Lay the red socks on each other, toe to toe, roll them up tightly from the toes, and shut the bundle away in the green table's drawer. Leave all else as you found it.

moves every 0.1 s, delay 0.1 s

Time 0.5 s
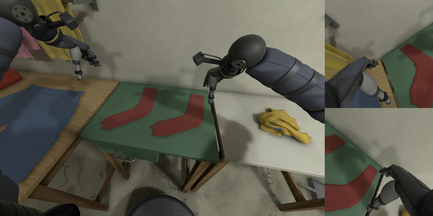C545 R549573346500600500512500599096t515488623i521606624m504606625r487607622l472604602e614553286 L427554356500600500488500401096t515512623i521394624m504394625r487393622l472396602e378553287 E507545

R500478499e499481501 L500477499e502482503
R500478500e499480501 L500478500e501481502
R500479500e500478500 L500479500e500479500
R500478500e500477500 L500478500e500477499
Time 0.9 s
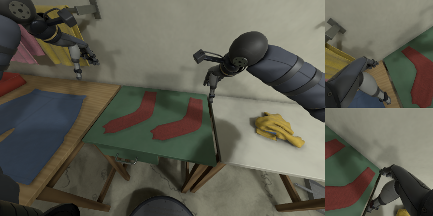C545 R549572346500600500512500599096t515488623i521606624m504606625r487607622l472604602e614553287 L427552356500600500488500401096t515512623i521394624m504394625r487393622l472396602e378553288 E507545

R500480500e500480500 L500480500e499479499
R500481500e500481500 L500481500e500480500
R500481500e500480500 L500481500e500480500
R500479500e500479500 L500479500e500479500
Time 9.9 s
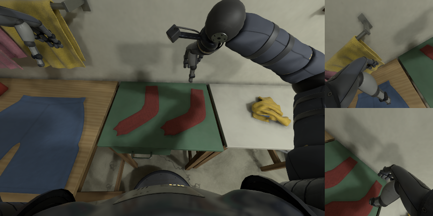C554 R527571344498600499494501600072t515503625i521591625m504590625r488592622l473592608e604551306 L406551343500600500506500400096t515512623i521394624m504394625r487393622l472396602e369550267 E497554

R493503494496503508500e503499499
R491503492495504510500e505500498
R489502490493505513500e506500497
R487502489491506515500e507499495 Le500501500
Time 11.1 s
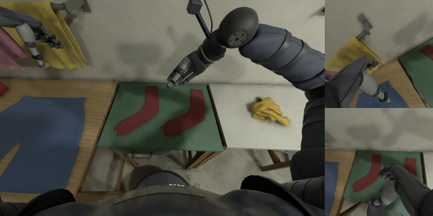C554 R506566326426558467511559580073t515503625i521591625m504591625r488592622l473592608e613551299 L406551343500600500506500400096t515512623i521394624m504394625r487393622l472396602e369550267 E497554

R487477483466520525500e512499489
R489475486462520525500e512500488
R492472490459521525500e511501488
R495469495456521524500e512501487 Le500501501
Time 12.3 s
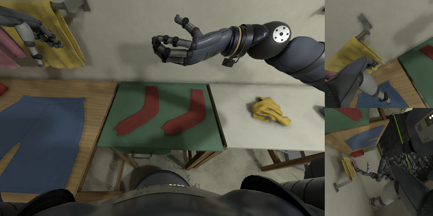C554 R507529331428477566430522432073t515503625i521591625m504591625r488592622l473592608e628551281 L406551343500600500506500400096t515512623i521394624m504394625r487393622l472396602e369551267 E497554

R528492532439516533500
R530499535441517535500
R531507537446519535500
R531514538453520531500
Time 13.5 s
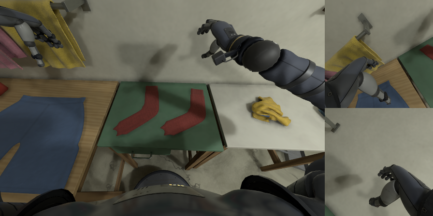C554 R543559367477574563484433573073t515503625i521591625m504591625r488592622l473592608e626562281 L406550343500600500506500400096t515512623i521394624m504394625r487393622l472396602e369551267 E497554

R515542496479513499500e493513507
R513539492480512498500e493513507
R512536489480511497500e493513507
R510532486481509497500e493512506
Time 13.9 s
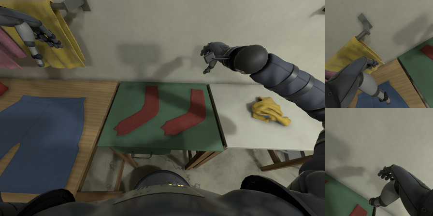C554 R550579363490592537501463593073t515503625i521591625m504591625r488592622l473592608e623568284 L406550343500600500506500400096t515512623i521394624m504394625r487393622l472396602e369551267 E497554

R509529485483508497500e493512505
R508526485485507497500e494511504
R507522485486506497500e494509504
R505518486488504498500e494508503
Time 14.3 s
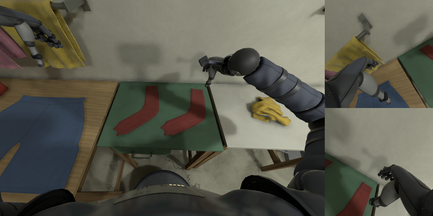C554 R554591355497599515510486598073t515503625i521591625m504591625r488592622l473592608e621573286 L406550343500600500506500400096t515512623i521394624m504394625r487393622l472396602e369551267 E497554

R505515488490503498500e495506502
R504511490492503498500e497505502
R503508492494502498500e497503502
R501506494495501499500e498503501
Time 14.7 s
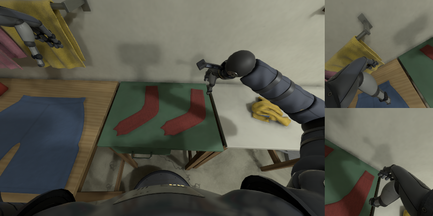C554 R556596351499600503514497599073t515503625i521591625m504591625r488592622l473592608e619575286 L406550343500600500506500400096t515512623i521394624m504394625r487393622l472396602e369551267 E497554

R501503497
hold
hold
R500501502i500498500m500498500r500499500l500498501 L507504498500502500500t500499500i500501500m500502500r500502500l500501501
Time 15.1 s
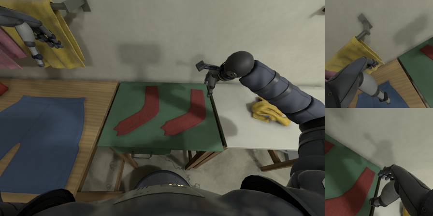C554 R556597349500600500514500599073t515503625i521591625m504591625r488592622l473592608e619576286 L406551343500600500506500400096t515512623i521394624m504394625r487393622l472396602e369551267 E497554

R500503504t500509500i500489500m500490500r500490500l500490501 L515510495500505500500t500490501i500510501m500510500r500510500l500507504
R500506507t500511500i500487500m500488500r500488500l500488501 L527518492500509500500t500489501i500513501m500512500r500512500l500508504
R501508509i500488500m500488500r500488500l500489500 L538524490500512500500t500485501i500514501m500512500r500512500l500508504e499507498
R501510510t500509500i500488500m500488500r500488500l500490500 L544529488500514500500t500487500i500512500m500512500r500512500l501509504e500506499
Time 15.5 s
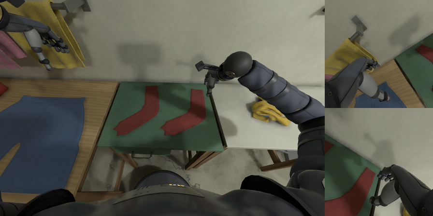C554 R556599352500600500514500599054t515511625i521580625m504581625r488582622l473581610e619577287 L414556341500600500496500400082t515502624i521406625m504404625r488404622l472403606e369553266 E497554

R501510511t500509500i500495500m500495500r500490500l500496500 L546530487500515500500t500487500i500512500m500512500r500512500l501508503e502510503
R500510512t500510500i500495500m500495500r500495500l500496500 L547531486500515499500t500488500i500510500m500512500r500512500l500510502e504511506
R500510512t500503499i500497499r500497500l500497500 L547531487500515499500t500488500i500512500m500512500r500512500l500513501e506513510
R501510511t501517496i500488498m500492498 L547531487499515500500t500490500i500511500m500512500r500512500l500511500
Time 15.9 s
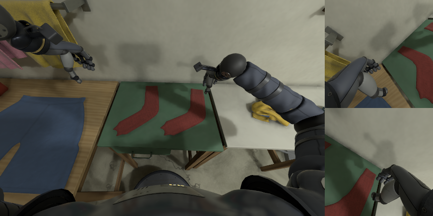C554 R557604357500600500514500599034t515522625i521571625m504572625r488571622l473574609e617578288 L437571334500600500471500404049t515485624i521421626m504420625r488420622l472416610e371558269 E497554

R501510511t500504499i500498500m500499500 L547530487500515500500t500492500i500506500m500505500r500505500l500510500
R501510511t501517496i500494499m500496499 L547530487500515499500t500498500i500504500m500505500r500505500l500503500
R500510511t499494502i500505501m500502501 L546530487500515499500t500498500m500503500l500504500
R500510511 L546531487500515500500t500498499i500504499m500502499
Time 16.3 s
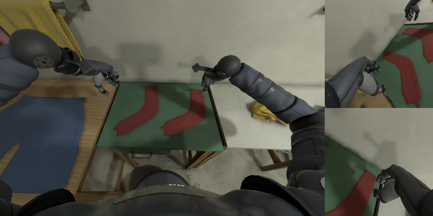C554 R557608362500600500514500599017t516534622i521565624m504568625r488570622l473572610e615580289 L457584329500600500450500413035t515479624i521429626m504428625r488428622l473425610e376565277 E497554

R501510512 L547531487500515500500t501488498i500507499m500504499
R501510512 L547530487500515499500t500497500i500502500m500501500
R501510511 L547530487500515499500t500493499i500503500m500503500
R501511511 L546530486500515500500t499505501i500496501m500499501
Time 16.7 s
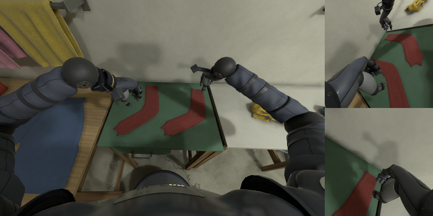C554 R557612367500600500514500599030t515525625i521569625m504569625r488570622l473572610e613582290 L475596324500600500434500425025t516472624i521433625m504431625r488429622l473427610e387574286 E497554

R500511511 L546530487500515500500e529519519
R500510511 L546531487500515500500i500496500e531519517
R501509511 L546530487500515499500m500499500e533520515
R501509511 L545529487500514499500e533520513
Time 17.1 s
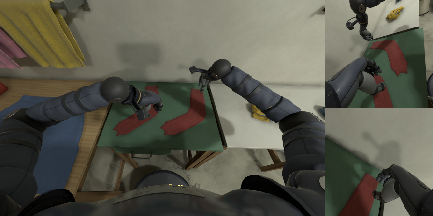C554 R557617371500600500514500599030t515525625i521569625m504570625r488570622l473572610e611583291 L496610318499600500419499442031t515476624i521430626m504430626r488429622l473427610e401583294 E497554

R500509510 L541527488500513500500
R500506507 L531520491500510500500
R500504505 L520513494501506499500
R500502502 L509506497501503499500
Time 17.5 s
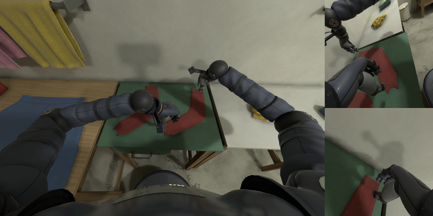C554 R557620375500600500514500599030t515525625i521569625m504570625r488570622l473572610e609584292 L511620313499600500410499457032t515476624i521429625m504430625r488429622l473427610e411589298 E497554

hold
hold
hold
R499504501 L499504500
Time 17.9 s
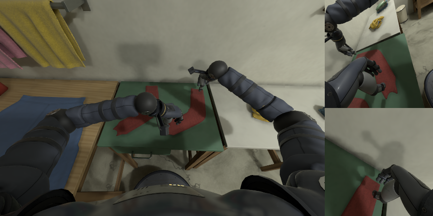C554 R558621376500600500514500599030t515525625i521569625m504570625r488570622l473572610e609585292 L513621313500600500409500458032t515476624i521429625m504430625r488429622l473427610e412589298 E497554

R497508503 L498509499
R495513504 L497514499
R495517504 L497516499
R497517502 L497516499
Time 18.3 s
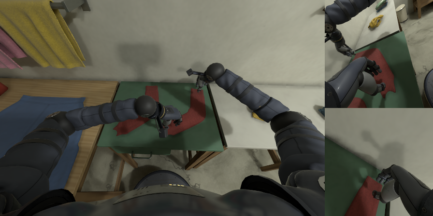C554 R556626377500600500514500599030t515525625i521569625m504570625r488570622l473572610e607587293 L512626312500600500409500458032t515476624i521429625m504430625r488429622l473427610e411592295 E497554

R499514501 L498514500
R500509500 L500510500
R500506500 L500506500
L500503500
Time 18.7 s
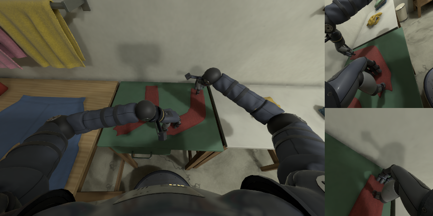C554 R556631377500600500514500599030t515525625i521569625m504570625r488570622l473572610e606589292 L511631313500600500409500458032t515476624i521429625m504430625r488429622l473427610e410594294 E497554

hold
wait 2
R500501500 L500501500
R500503500 L500502500
L500502499
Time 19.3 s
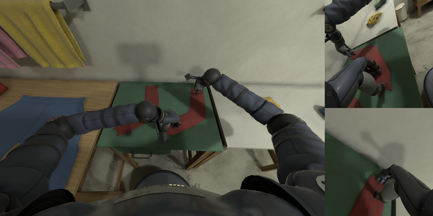C554 R556631378500600500514500599030t515525625i521569625m504570625r488570622l473572610e606589292 L511631313500600500409500458032t515476624i521429625m504430625r488429622l473427610e410594294 E497554

hold
hold
hold
R500503500t501499500e501497500 L500502500
R500504500 L500504500
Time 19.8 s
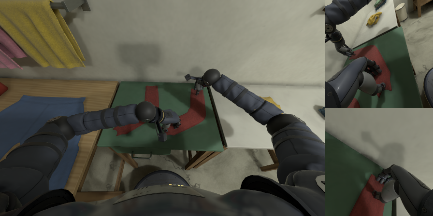C554 R556632378500600500514500599030t514524625i521569625m504569625r488570622l473572610e606589293 L512632312500600500409500458031t515476624i521429625m504430625r488429622l473427610e410594293 E497554

R500504499
hold
Rt501499500 Lt501501500
Ri500500501
Rt501502500i500497500m500497500r500497500l500498500 Lt501498500i500503500m500502500r500503500l500503500
R500503499t501506499i500498500m500499500r500494500l500495500 L500503501t501494499i500502500m500501500r500506500l500506500
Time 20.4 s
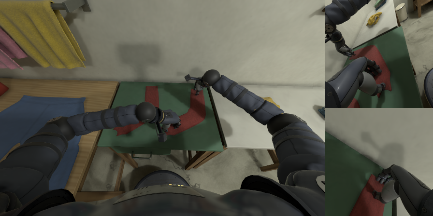C554 R556632378500600501514499599030t515525624i521569626m504569625r488570622l473572610e607589293 L512632313501600501409501458031t515477624i521430625m504430625r488429622l473428610e410595293 E497554

Rt501513497i500495498m500497499l500495500 L501503501t501488498i500505499m500503499
R500503498t502518496i500492498m500496499r500496500l500495500 Lt502483496i500508498m500504499r500504500
Rt501514496 Lt501486496m500504499l500502500
R499502498i500495499m500496499r500498500 L500502500i500506499m500504500r500502500l500502500
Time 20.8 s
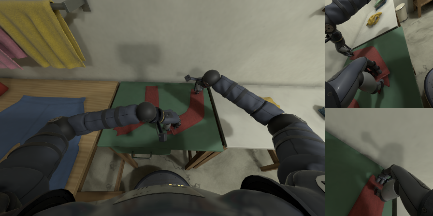C554 R556632377500600500514500599008t517540621i521562624m504565624r488564622l472566610e607589292 L512632313501600500409501458010t516461621i521436624m504435624r488435622l473433610e410595293 E497554

R499501498t500505499i500496500m500497500r500497500l500498500 L501502501t500495499i500505500m500503500r500503500l500503500
R500501498i500497500m500497500l500497500
R500501498r500498500 Lt500497500i500504499m500502500r500503500l500503500
Rt500504499i500496499m500497500r500497500l500497500 L500502500t500497499i500504499m500503500r500503500l500503500
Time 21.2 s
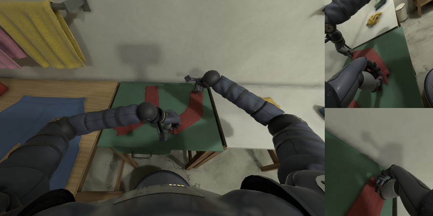C554 R555632376500600500514500599002t517544620i521559624m504561624r488561622l472562610e607589292 L512632313501600500409501458002t516457620i521440624m504438624r488439622l472437610e411595294 E497554

R500501498m500497500r500497500l500497500 L501502501t500496499i500504499r500503500l500503500
Rt500504499 Li500504499m500502500
R500502499t500505499i500495499m500497500r500498500 Lm500502500r500502500l500502500
R500502499l500499500 Lt500496499i500504499r500502500
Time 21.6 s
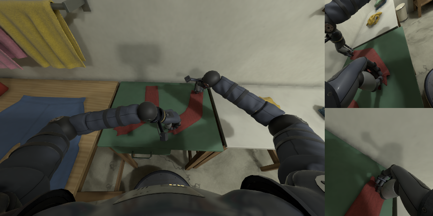C554 R555632376500600500514500599000t517544621i521559624m504559624r488558622l472560610e607589292 L513633313500600500409501458000t516456620i521442623m504441624r488441622l472439610e411595294 E497554

R500501499t500505498r500498500l500498500 L500501500t500495499l500502500
R500498499t500506498i499493498m500497499r500498500 L500497501m500502500
R499493500l500498500 L500492501i500505499r500501500
R498484500 L501484502t500494498m500502500r500502500l500501500
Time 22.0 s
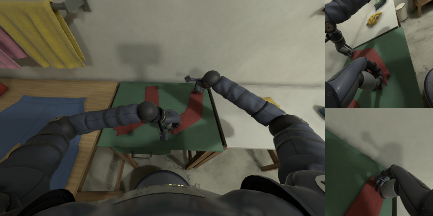C554 R555631375500600500514500599000t517544621i521559625m504557624r488556622l472558610e607588292 L513631313500600500409500458000t516456621i521442624m504442624r488443622l472441610e411594294 E497554

R497476499t500507498i500493498r500499500 L501477503i499506499m500502500l500502500
R498473499t500507497i500492498m500498500l500499500 L500473503r500502500
R498474500r500499500 L500474502t501493497i499506498m500503499l500502500
R498481500t500508497r500499500l500499500 L501481502i500507498r500502500
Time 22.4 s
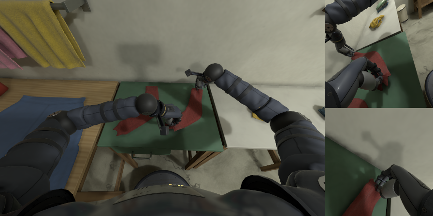C554 R554621375500600500514500599000t516544621i521559625m504555624r488555622l472557610e608585294 L513620314500600500409500458000t516455621i520443624m504443624r488445622l472443610e412589298 E497554

R499488500i499492497m500499500r500498500l500499500 L501488502m500503499
R500494499 L500494501
Ri500491497m500499500l500499500 Lt501495498l500501500
Rt501508497 Lm500501500
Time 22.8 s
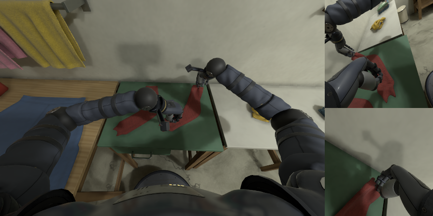C554 R554617375500600500514500599000t516545622i521559625m504555624r488553622l472556610e608584294 L513617315500600500409500458000t516453620i521444624m504445623r488446622l472444610e413588299 E497554

Rm500498499 Lt499506504i500502501m500502502r500505500l500506500
Lr500503500l500503500
Rt501508497l501499500 Lt500504503i500503500m500503501
Lt500500501i500504500m500501500
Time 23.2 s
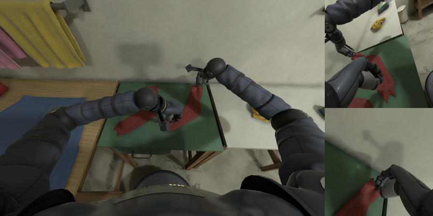C554 R554617375500600500514500599000t516545622i522559625m504554624r488553622l472555610e608584294 L513617315500600500409500458000t515459624i521446625m504447625r488450622l472448610e413588299 E497554

Rr500499500 Lt501495498i500503499m500502499
Ri499490497 L500501500t501498499i500500499m500499500r500497500l500497500
L499503501500499500500t500507500i500492500m500491500r500491500l499494500
Rt501509497 L498506502t500517501i500485501m500486500r500483500l500486500
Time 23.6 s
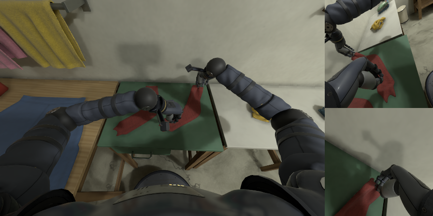C554 R554617375500600500514500599000t516545622i522558625m504554623r488552622l473554610e608584294 L513618315500600500409500458000t515459623i521445625m504446625r488447622l472445609e413588299 E497554

L497509503500498500500t500518501i500484501m500486500r500487500l500485500
L496511504500497500500m500489500r500490500
Rm500498500r500499500l500499500 L496512504500497500500r500494500l501492500
Ri499489496 L496512504500497500500
